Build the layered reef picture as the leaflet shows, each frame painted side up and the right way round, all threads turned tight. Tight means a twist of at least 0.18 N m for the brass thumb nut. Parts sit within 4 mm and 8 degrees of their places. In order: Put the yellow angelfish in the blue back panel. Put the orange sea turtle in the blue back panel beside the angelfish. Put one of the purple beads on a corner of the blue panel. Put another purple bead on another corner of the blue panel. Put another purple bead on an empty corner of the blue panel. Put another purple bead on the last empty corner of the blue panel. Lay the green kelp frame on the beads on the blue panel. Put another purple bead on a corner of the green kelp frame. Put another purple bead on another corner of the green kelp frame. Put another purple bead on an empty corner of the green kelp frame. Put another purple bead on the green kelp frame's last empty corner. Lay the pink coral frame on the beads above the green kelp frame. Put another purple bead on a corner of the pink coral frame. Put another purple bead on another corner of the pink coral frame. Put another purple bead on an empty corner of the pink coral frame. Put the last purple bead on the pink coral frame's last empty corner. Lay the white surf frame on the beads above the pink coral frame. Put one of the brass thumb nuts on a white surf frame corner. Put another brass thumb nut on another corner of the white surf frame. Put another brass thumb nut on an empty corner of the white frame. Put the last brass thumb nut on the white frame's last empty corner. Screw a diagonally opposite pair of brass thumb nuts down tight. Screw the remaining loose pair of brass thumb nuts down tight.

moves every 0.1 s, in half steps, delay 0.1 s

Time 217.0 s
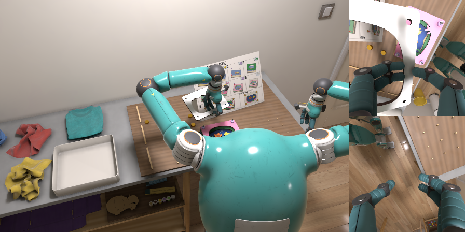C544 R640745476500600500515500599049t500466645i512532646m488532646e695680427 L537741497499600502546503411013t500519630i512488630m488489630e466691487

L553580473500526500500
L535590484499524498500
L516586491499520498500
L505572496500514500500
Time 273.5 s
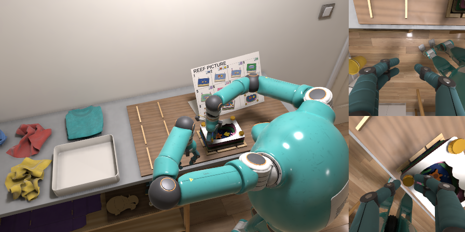C544 R530762480499600502535498594030t500477646i512524646m488523646e584717529 L499748434501600500597500526031t500524646i512477647m488477647e479682363

R534462511500426500500e521442530 L529508600500472500500
R545472514499408498500e530448533 L532508601500468500500
R548480516498400499500e535468530 L532508601501466502500
R550490515498398499500 L532510601500466500500
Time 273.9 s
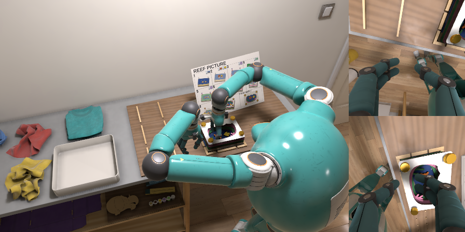C544 R539756483499600502471498596031t500476646i512524646m488523646e590707535 L506750456500600499588500547031t500524646i512477647m488477647e474685389

R547494514498398499500 L532510601502466499500
R545496513499396498500 L530508602502466501500
R543496513499396498500 L530508602502466501500e526504601
R545498513498398499500 L532508601502466499500e533504599
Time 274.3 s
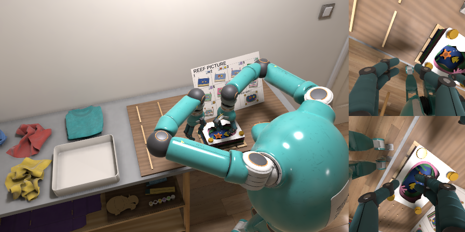C544 R549755485499600501412499548031t500476646i512524646m488523646e597707540 L512752478500600500573500568031t500524646i512477647m488477647e478687413

R545498514498398499500 L532508601500468500500e539508595
R545498514498396501500 L531512599500470500500e546512591
R545500514498396501500 L530518595502474499500e548514584
R550502515498398501500 L524526579502480501500
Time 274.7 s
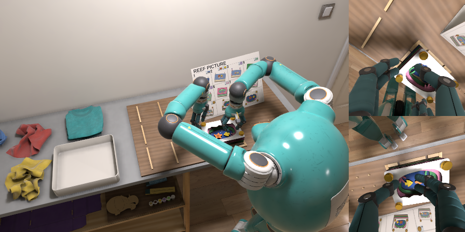C544 R559754488499600500404499474031t500476646i512524646m488523646e606707544 L519754500501600499556500583031t500524646i512477647m488477647e488689433

R554510516498400499500 L517536555502486501500
R545516514500412500500 L508524531502492501500
R534524509500432500500
R518518503500462500500
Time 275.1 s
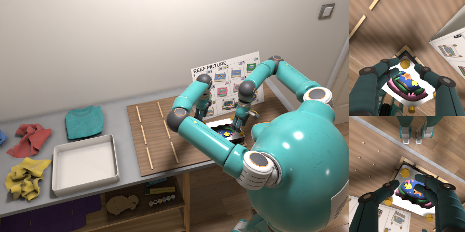C544 R569758491500600500439500421031t500476646i512524646m488523646e616710548 L521760508500600500550500587031t500524646i512477647m488477647e492693440

hold
R500500500500498500500
hold
hold
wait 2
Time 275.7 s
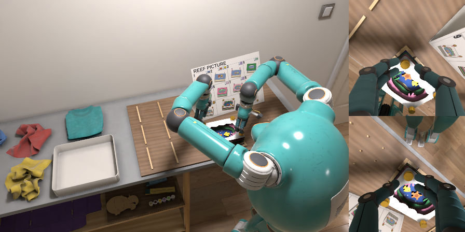C544 R569759491500600500444500417031t500476646i512524646m488523646e616711548 L521759508500600500550500587031t500524646i512477647m488477647e492693440

L499500498
hold
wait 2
R498500501500456500500e500494500 L498500501500456500500
R498500501498412501500 L498500501499412498500
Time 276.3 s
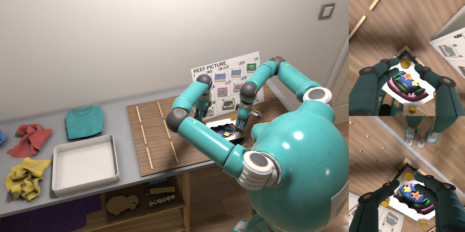C544 R569759491500600500447500415031t500476646i512524646m488523646e616710548 L521760507500600500547500588031t500524646i512477647m488477647e492692440

R498500501498398501500 L498498501499396498500
R498502501499398502500 L498500499500396500500
R498500501499394502500 L496500501500394500500
R498500501501394502500 L498500501500396500500
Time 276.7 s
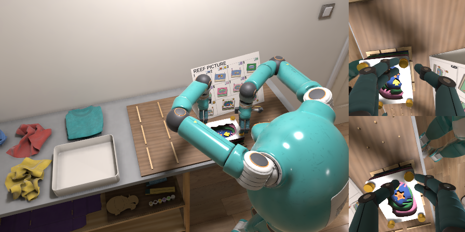C544 R569759492500600500520500402031t500476646i512524646m488523646e616710548 L520759507500600500472500596031t500524646i512477647m488477647e492691439

R498500499501396502500 L498500499500396500500
R499500498498394501500 L499500496500394500500
R499500498498394501500 L499500496500394500500
R499500496499396502500 L499500498500394500500
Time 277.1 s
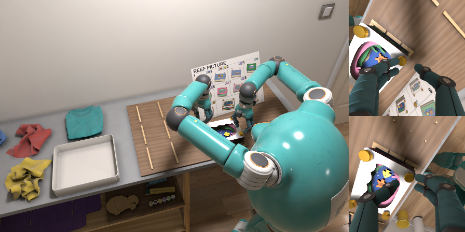C544 R569759491500600500584500445031t500476646i512524646m488523646e616710548 L520759507500600500412500548031t500524646i512477647m488476647e492689439

R499500496499394502500 L500500500499394498500
R499500498499394502500 L499500498499394498500
R499500498499396502500e498492501 L499500498500394500500e504482501
R501500498501402502500 L501500498500402500500
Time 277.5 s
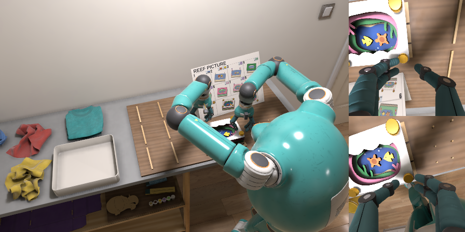C544 R568759491500600500598500521031t500476646i512524646m488523646e615710548 L520759507500600500404500471031t500524646i512477647m488477647e492687439

R502500499500438500500 L500498500500438500500
R500500500500478500500 L499500498
hold
R500500500500500500500 L500500500500500500500
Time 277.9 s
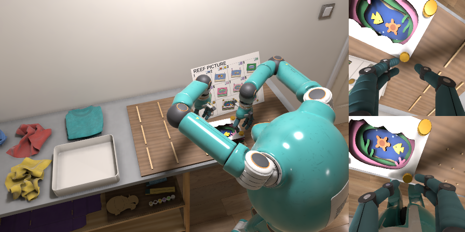C544 R568759491500600500584500555031t500476646i512524646m488523646e615710548 L520759506500600500421500438031t500524646i512477647m488477647e493686439

hold
R500502500500498500500t500502499i500498500m500498500 L502502499500498500500t500499500i500502500m500501500
R501510498500488500500t500504499 L509514493500486500500t500496499i500504499m500503499
R503520495500480500500t500501500 L515526488500476500500t500499500i500501500m500501500
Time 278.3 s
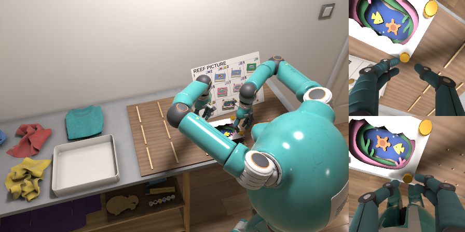C544 R569760490500600500581500558028t500477645i512523646m488522646e615710547 L521760506500600500424500434028t500523645i512478647m488477647e493686439

R501526496500482500500t500503500i500498500m500499500 L512530491499480498500i500501500m500501500
R499528498500488500500t500499500i500499500 L503528497499488498500
R500524500t500499500 L500522500500494500500
R500516500 L500516500
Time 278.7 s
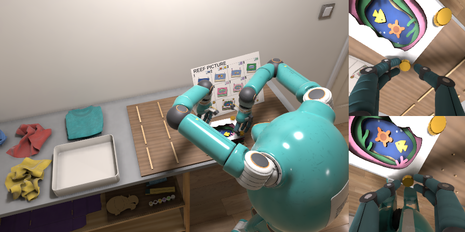C544 R569765490500600500575499566026t500478645i512521646m488521646e615714547 L522766505500600500432500427027t500523646i512479647m488478646e492688439

R500508500 L500508500
hold
hold
R500500500498502501500t500504500i500497500m500497500 L500500500500504500500t500496500i500505500m500504500
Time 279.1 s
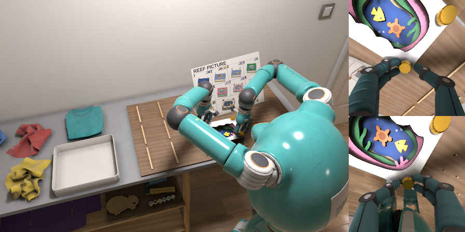C544 R569766490500600500575500566027t500478645i512521646m488521646e615714547 L522767505500600500432500427027t500523646i512479647m488478646e492689440

R502500499498506501500i500496500m500496500 L500502500500508500500t500495500m500505500
R502500499500508500500t500505500i500496500 L500502500500508500500t500495500i500506500m500505500
R500500500502516499500t500504500i500496500m500496500 L500500500500516500500t500495500i500501500m500499500
R498500501502554499500t500499500i500496500m500496500 L498500501500552500500t500495500m500499500
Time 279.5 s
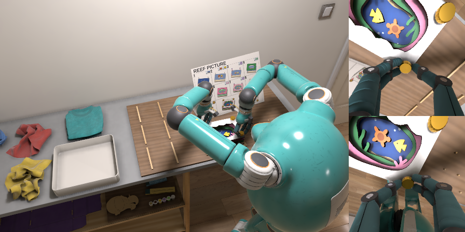C544 R569766490500600500580500560019t500482646i512518646m488518646e615715547 L522767505500600500426500433019t500518646i512482647m488481647e492689440

R499500502502594499500t500502499i500499500m500499500 L496502501500592500500t500497499i500504498m500503499
R499500502499612498500t500507497i500496498m500495498 L497500503500612500500t500494497i500510497m500509498
R499500502499616498500t500513495i500493497m500491496 L497500505501618502500t500489495i500513496m500513496
R499500502501616498500t500513495i500492497m500490496 L499500502501618502500i500512496
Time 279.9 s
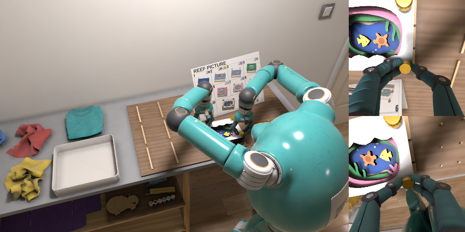C544 R569767490500600500599500487017t500483645i512516646m488518646e616716547 L522768505500600500400500503016t500516645i512484647m488482647e492692440

R501500502502616499500m500489496 L499500504500618500500t500489495
R501500502502618499500t500511496 L499500504500618500500i500510496
R501500502501618498500 L499500504500616500500
R501500502501618498500 L501500504500616500500
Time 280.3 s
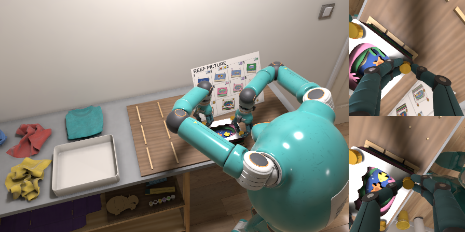C544 R569767491500600500554500416017t500484645i512516646m488518646e617718547 L522768506500600500438500578015t500516645i512485646m488482647e492694440

R501500502501618498500 L501500504502618499500e502500501
R501500502501618498500e503516497 L503498503502618499500
R502500499502616499500 L503498503501616502500
R502500499502618499500e501486504 L502500501501618502500
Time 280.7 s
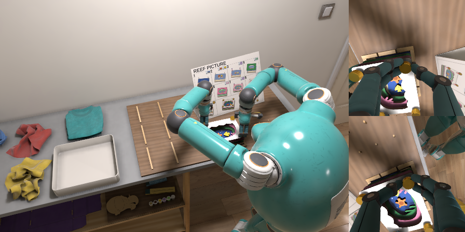C544 R570767491500600500469500405017t500484645i512516646m488518646e617721546 L522768506500600500521500598015t500516645i512485646m488482646e492695440

R502500499501618498500 L502500501502618499500
R500500500501618498500 L504500499500620500500
R500500500499618498500 L504500499500618500500
R499500498502618499500 L504500499500616500500
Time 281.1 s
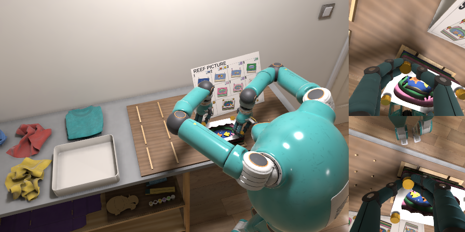C544 R570767491500600500407500463017t500484645i512516646m488517646e617720547 L523768506500600500589500546015t500516645i512485646m488482646e492697440

R499500498502618499500 L501498498500616500500
R499500498501616498500e499488502 L501500498500618500500
R499500498501618498500e497480505 L501500498500618500500i500509497
R499500498501618498500 L499500496500618500500
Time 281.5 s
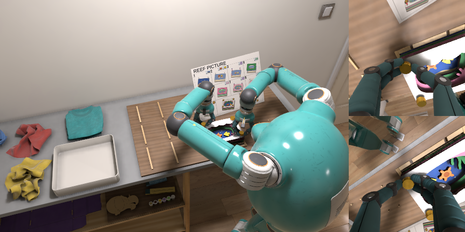C544 R570767490500600500412500547016t500483645i512516646m488517646e617719547 L523768506500600500592500462015t500516645i512485646m488483646e492698440

R499500498499618498500 L499500496500618500500
R499500498501618498500 L499500496500618500500
R498500499501616498500 L497500497500616500500
R498500499502616499500 L497500497500616500500
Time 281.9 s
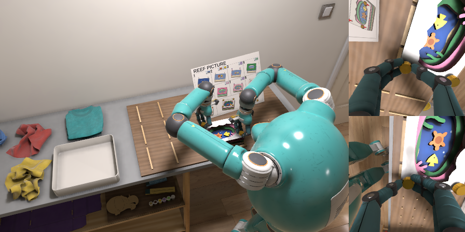C544 R569767490500600500480500598016t500483645i512516646m488517646e616721546 L523768505500600500529500404016t500516645i512485646m488483646e491699439

R498500499502608499500 L498500499500608500500
R499500498499568498500 L498500499500568500500
R499500498499526498500 L498498499500526500500
R501500498500504500500
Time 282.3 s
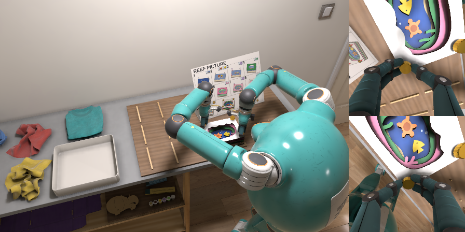C544 R569767490500600500532500595016t500484645i512516646m488517646e616723545 L523768505500600500478500403016t500516645i512485646m488483646e490700438

hold
Rt500508497i500494498m500492498 Lt500491497i500507498m500508497
R499498498t500503499i500498499m500497499 Lt500497499i500502499m500503499
R499496498500490500500t500499500i500501500m500501500 L498496501500490500500t500501500i500499500m500499500
R499498498498450501500t500498500i500502500m500502500 L498496501500450500500t500502500i500498500m500498500e502488501
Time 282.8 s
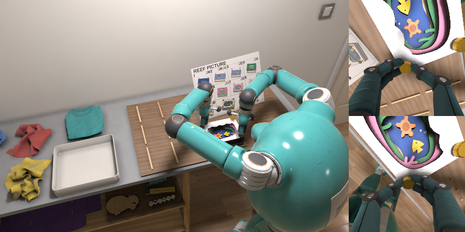C544 R569767490500600500531500595018t500483645i512517646m488518646e616722545 L523768505500600500478500402017t500517645i512484647m488482647e490700438

R502498499498408501500t500497500i500503500m500503500 L500498500500408500500t500503500i500497500m500497500
R502498499499386502500 L502498501498386501500t500503500m500497500
R504502499499380502500 L504502501498380501500m500499500
R502500501499382502500 L502500501500382500500
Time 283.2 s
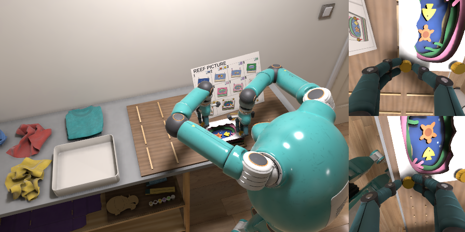C544 R570766489500600500464500593024t500480645i512520646m488522647e616720546 L523767505500600500545500410024t500520645i512481647m488479647e491698439

R503500503499382502500t500499500m500499500 L503500503502382499500t500501500i500498500
R503500503501384502500 L501500504500382500500
R503500503501382502500t500498500i500501500 L501500502500382500500t500501500
R501500504498382501500 L499500502500382500500
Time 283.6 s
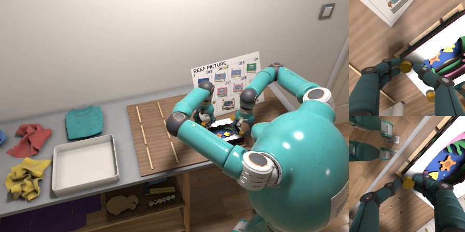C544 R570766490500600500405500532025t500479645i512520646m488521647e617718547 L523768506500600500598500478025t500521645i512479647m488479647e492698440

R499500502498382501500 L499500502500382500500t500501500e501490502
R499500502499380502500m500501500 L499500502500380500500
R501500502499380502500 L497500503500382500500
R499498502499382502500 L497498503500382500500m500499500
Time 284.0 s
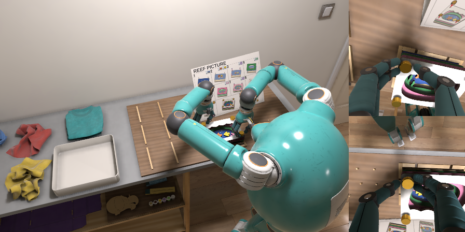C544 R570767491500600500415500447027t500478645i512521646m488521647e617716547 L523768506500600500579500561027t500522645i512479647m488479647e492696440

R499500502498382501500e499482502 L498500501500382500500
R499500502500382500500 L498500501500382500500
R496500501501382502500 L496500499500380500500
R496500501499382502500 L496500499500382500500
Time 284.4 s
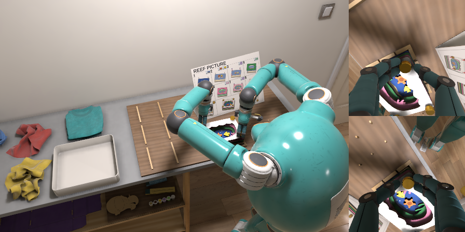C544 R570766491500600500488500401027t500478645i512521646m488522647e617713548 L522768506500600500502500600027t500522645i512479647m488478647e492695440

R496500501499382502500 L498500499500382500500e501486498
R498500499499382502500 L499500498500382500500
R498500499499380502500 L499498498500380500500
R498500499498380501500 L499502496500380500500
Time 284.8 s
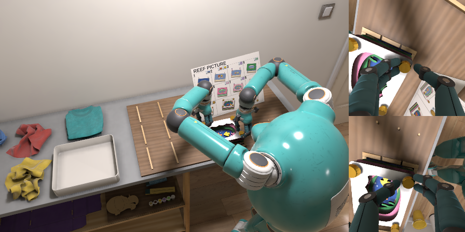C544 R569766491500600500569500428027t500478645i512521646m488522647e617712548 L522768506500600500424500565027t500522645i512479647m488478647e492693440

R498500499498382501500 L499500496500382500500
R499500496499382502500 L499500496500382500500
R501500496499380502500 L501500498500382500500
R501500498499380502500 L501500498500382500500
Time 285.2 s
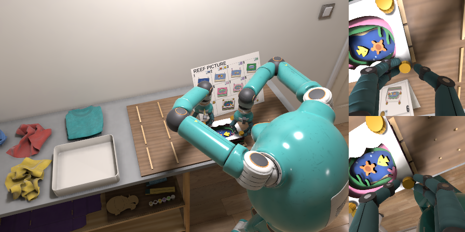C544 R569766490500600500600500508027t500478645i512521646m488522647e616711548 L522768505499600500402499482027t500522645i512479647m488478647e492691440

R499500498499390502500 L501500498499390498500
R499500498501432502500 L501500498500430500500
R500500500500476500500 L500500500500474500500
hold
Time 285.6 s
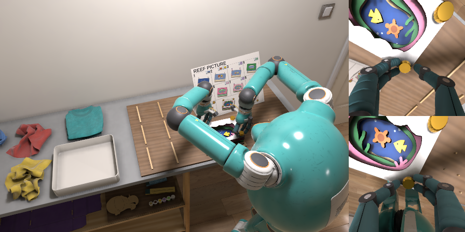C544 R569766490500600500575500566027t500478645i512521646m488522647e615710548 L522768505500600500431499427027t500522645i512479647m488478647e492690440

R500500500500500500500
Rt500504500i500497500m500496500 Lt500496500i500505500m500504500
R502500499500504500500i500496500m500495500 L500500500500504500500t500495500i500506500m500505500
R502500501500508500500t500504500m500495500 L502500499500508500500i500506500m500505500
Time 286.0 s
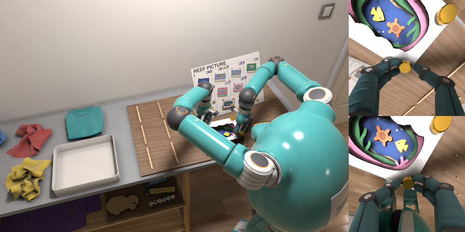C544 R569766490500600500575500566024t500480645i512520646m488520647e615710548 L522768505500600500432500427024t500521645i512480647m488480647e492690440

R501500502500508500500t500504500i500496500m500495500 L500500500500508500500t500495500i500500499m500505500
R498500501500514500500t500502500i500499500m500498500 L499500498500516500500t500498500m500500499
R498502501500554500500t500506498i500496499m500495498 L498500499500554500500t500496498i500506498m500504498e499498498
R499502502501594498500t500511495i500493497m500491496 L498500501500594500500t500492496i500511497m500508497
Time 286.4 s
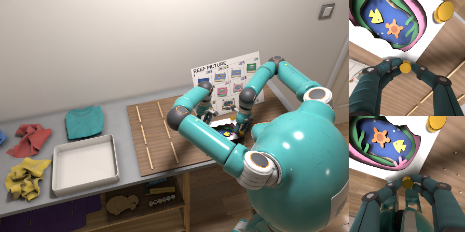C544 R569766490500600500583500556019t500482646i512517647m488518647e616710548 L522768505500600500423500436019t500517646i512481647m488481647e492690440

R499500502501612498500t500512495i500492497m500489496 L499500502500612500500i500511497m500510497
R499500502501616498500t500512495i500491497m500489496 L497500503500616500500t500491497i500510497m500510497
R501500502502618499500 L497500503500618500500t500489496i500510497m500510497
R501500502502618499500i500492498 L499500502502618499500
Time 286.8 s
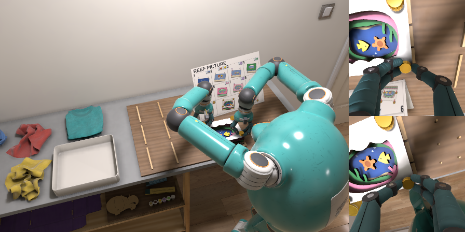C544 R569767491500600500597500477016t500484645i512516646m488517646e616712548 L522768505500600500401500514016t500516645i512484646m488482646e492693440

R501500502501618498500 L499500502502618499500
R501500502501618498500 L499500504501616502500
R501500502501618498500 L501500504501618502500
R501500502502616499500 L501500504500618500500
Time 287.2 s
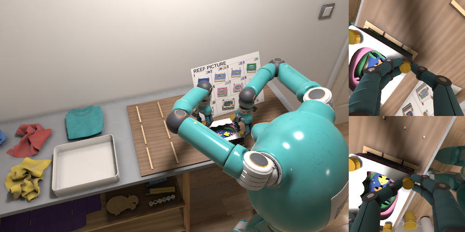C544 R569767491500600500544500410016t500484645i512516646m488517646e617714548 L522768506500600500447500585016t500516645i512484647m488482647e492695440

R501500502502618499500 L501500502500618500500
R501500502501618498500e502500501 L502500501500616500500e501500502
R501500502501616498500 L502500501500616500500
R501500502501616498500 L502500501502618499500
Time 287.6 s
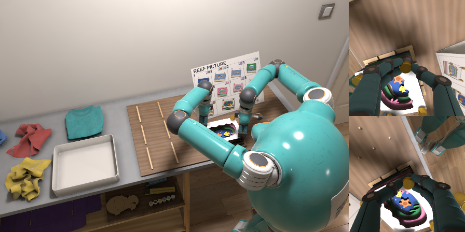C544 R570767491500600500460500409016t500484645i512516646m488517646e617715548 L523768506500600499531501595016t500516645i512484647m488483647e492696440

R501500502502618499500 L502500501502618499500
R501500502502618499500 L502500499500616500500
R500500500501618498500 L502500499500618500500
R500500500501618498500 L502500499500618500500
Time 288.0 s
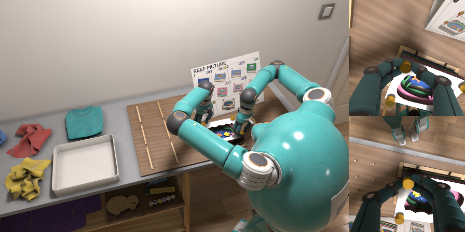C544 R570767490500600500404499473016t500484645i512516646m488517646e617717547 L523768506500600500593500536016t500516645i512484647m488483647e492697440

R500500500501618498500 L501500498500616500500
R500500500501618498500 L501500498500618500500
R501500502501616498500 L499500498500616500500e497498497
R500500500501618498500 L499500498500618500500
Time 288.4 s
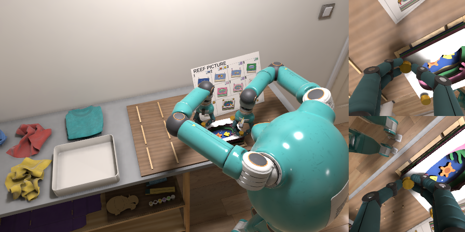C544 R570767490500600500418500557016t500484645i512516646m488517646e617719547 L523768505500600500588500452016t500516645i512484647m488483647e491698440

R500500500501618498500 L499500498500618500500
R500500500501618498500 L499500498500618500500
R500500500501616498500 L498500499500616500500
R500500500501610498500 L498500499500610500500
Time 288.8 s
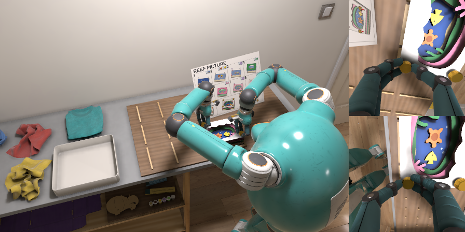C544 R569767490500600500491500600016t500484645i512516646m488517646e616722546 L523768505500600500519500402016t500517645i512484647m488483647e491699439

R500500500499570498500 L498500499500570500500
L500500500500524500500
R502500499500504500500 L500500500500504500500t500490496i500507498m500509497
Lt500492497i500506498m500507497
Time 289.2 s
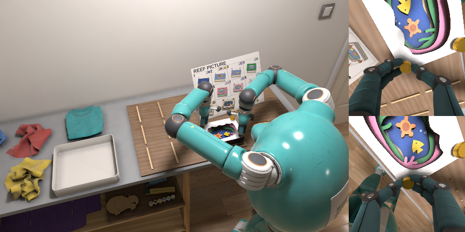C544 R569767490500600500532500595016t500484645i512516646m488517646e616723546 L523768505500600500478500403016t500517645i512484647m488483647e490699439

hold
Rt500509497i500494498m500492498 Lt500494498i500505499m500506498
R502498499t500503499i500498499m500497499 L500498500t500498500i500502500m500502500
R500496500500490500500t500499500i500501500m500501500 L500498500500490500500t500501500i500499500m500499500
R502498499498448501500t500498500i500502500m500502500 L500498500500450500500t500502500i500498500m500498500
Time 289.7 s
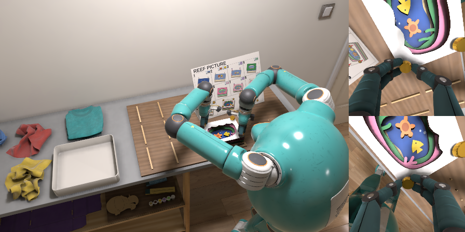C544 R569767490500600500530500596018t500482645i512517646m488518647e616722546 L523768505500600500480500402018t500518646i512483647m488482647e490699439

R502498499498408501500t500497500i500503500m500503500 L502498499500408500500t500503500i500497500m500497500
R502498499498388501500m500503500 L502500501500388500500t500503500i500497500m500497500e503490503
R502500501499384502500m500502500 L502500501500384500500
R504500501499382502500i500501500 L502500501500382500500i500498500m500499500
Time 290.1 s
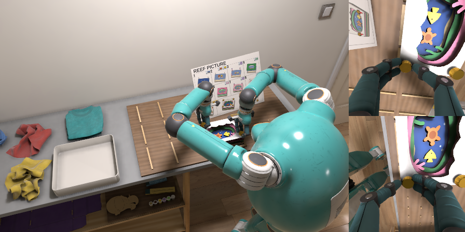C544 R570767490500600500454500589024t500479645i512519646m488521647e616720546 L523768505500600500554500416025t500521646i512480647m488478647e491698439

R502500501499382502500t500499500i500502500 L502500501499382498500t500501500
R501500502499382502500 L501500504499382498500
R503500503499380502500t500499500 L501500504500380500500t500501500i500500499
R503500503501382502500t500499500 L501500504500382500500
